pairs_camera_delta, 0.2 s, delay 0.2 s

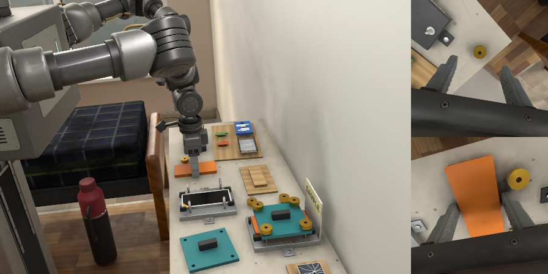R -31 87 1141, 8 89 44, -8 -43 90, 66. L -80 -95 1373, 8 89 44, -59 -32 74, 65. Camera 592, -8 -89 -44

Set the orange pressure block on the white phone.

R: position x=+0 y=-4 z=-2 rotation rx=+0.0 ry=-0.3 rz=-0.1 grip=-18 | L: position x=+0 y=+0 z=+0
